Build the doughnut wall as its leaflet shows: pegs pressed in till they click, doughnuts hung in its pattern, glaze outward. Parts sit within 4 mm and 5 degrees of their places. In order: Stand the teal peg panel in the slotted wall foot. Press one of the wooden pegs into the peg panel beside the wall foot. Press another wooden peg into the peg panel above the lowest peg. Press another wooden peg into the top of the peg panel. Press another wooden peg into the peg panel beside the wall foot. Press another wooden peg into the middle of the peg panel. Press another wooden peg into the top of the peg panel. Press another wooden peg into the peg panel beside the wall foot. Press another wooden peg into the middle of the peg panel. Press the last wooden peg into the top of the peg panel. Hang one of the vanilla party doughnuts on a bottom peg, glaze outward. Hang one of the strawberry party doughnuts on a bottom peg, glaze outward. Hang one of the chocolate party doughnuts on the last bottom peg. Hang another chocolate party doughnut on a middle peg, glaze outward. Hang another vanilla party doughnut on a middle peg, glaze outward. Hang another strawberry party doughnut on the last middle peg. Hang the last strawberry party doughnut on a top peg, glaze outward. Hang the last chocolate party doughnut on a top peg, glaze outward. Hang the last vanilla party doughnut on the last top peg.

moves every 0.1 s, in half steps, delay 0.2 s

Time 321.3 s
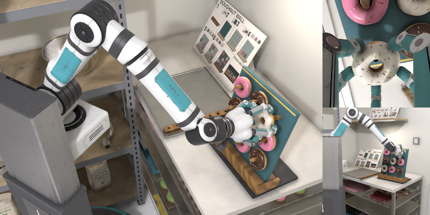C541 R570706472581532549503414552067t500459647i540486646m524534647r475534646l460486646e451619475

R529504516
R526506515
R526504515m499498500r501498500
R524506515
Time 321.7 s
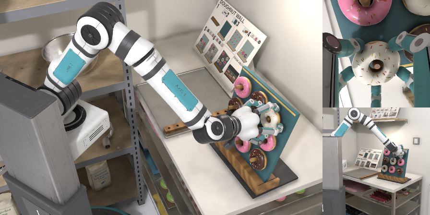C541 R576707475581532549502414552067t500459647i540486646m524534647r475534646l460486646e454621476

R520506512
R515504510
R508504507
hold
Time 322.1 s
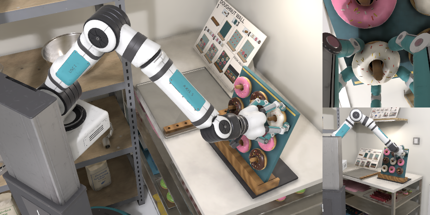C541 R582709478581532549502414552067t500459647i540486646m525533647r475534646l460486646e458623476

Ri498501500l502501499
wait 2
R502500504t500501500i499501500m499499500r500499500l502500500
Rt500499500i499500500m500499500r500500501l501500500
R501500502i501500500m500501500r500501500l499500500
R499500503t500499500m501501500r500501500l499500500
R496498502i501500500r499501499
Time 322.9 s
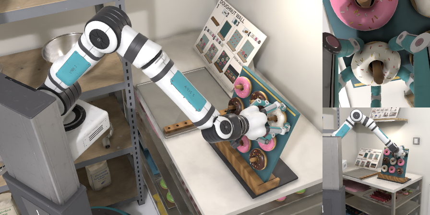C541 R582710478581532549502414552069t500458647i540486646m525534647r474535647l459486646e459624476

R494496501t500499500i501499500m501501500r499501500l499499500
R489494497t500495500i505498500m503504500r497504500l495498500
R485494492t500490499i508497500m505507499r495507500l492497500
R476492488r496506500l493498500
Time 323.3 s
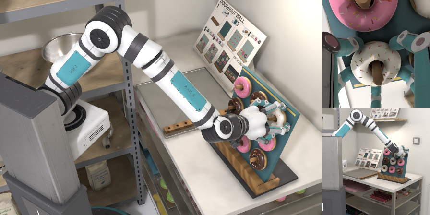C541 R582710478581532549502414552072t500456647i542486646m526535647r474536646l458486646e459624476

R465492485t500496500i504499501r498503500
R453488480m501502500
R446484475500498500500
R437482470i500501500
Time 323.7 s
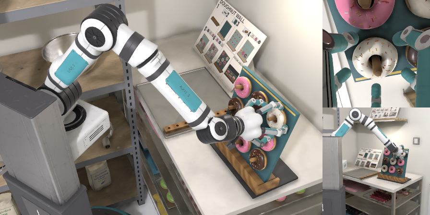C541 R577709476581532549502414552088t500447646i549483646m530541646r470542646l451483646e456622476

R433482468
R437482470
R446484475500500500500
R456486481
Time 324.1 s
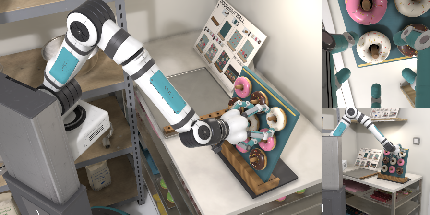C541 R564705469581531549502414552088t500448647i550484647m531542646r470542646l451483646e447617475

R465490485500500500500
R480494492
hold
hold
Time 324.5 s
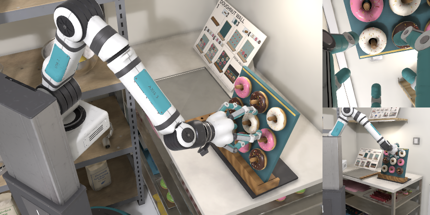C541 R554703465581531549502414552088t500448647i549484647m531542646r470542646l451483646e441614475

R501498502
hold
hold
hold
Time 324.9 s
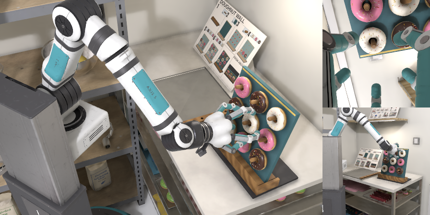C541 R554703464581531549502414552088t500448647i549484647m531542646r470542646l451483646e440614475

hold
hold
hold
hold
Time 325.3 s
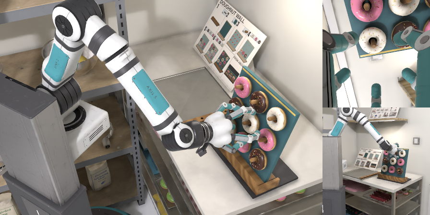C541 R554703464581531549502414552088t500448647i549484647m531542646r470542646l451483646e440614475

hold
hold
hold
hold
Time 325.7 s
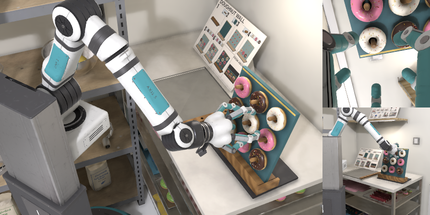C541 R554703464581531549502414552088t500448647i549484647m531542646r470542646l451483646e440614475

done
